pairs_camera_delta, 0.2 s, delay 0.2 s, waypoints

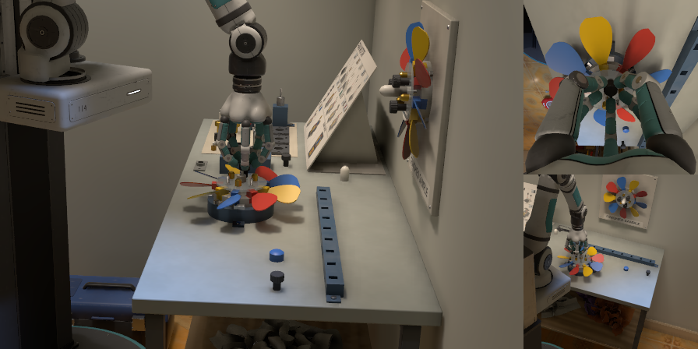R -35 -30 1733, -3 95 30, 59 26 -76, 28, tips 0 -22 147, 21 -7 146, 13 18 146, -13 18 147, -21 -7 146. Camera 614, 3 -95 -31

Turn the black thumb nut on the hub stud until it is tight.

position x=+0 y=+0 z=+0 rotation rx=+1.6 ry=-46.0 rz=-14.9 grip=+1 thumb thumb_x=+0 thumb_y=+0 thumb_z=+0 index index_x=+0 index_y=+0 index_z=+1 middle middle_x=+0 middle_y=+0 middle_z=+0 ring ring_x=+0 ring_y=+0 ring_z=+0 little little_x=-1 little_y=+0 little_z=+0
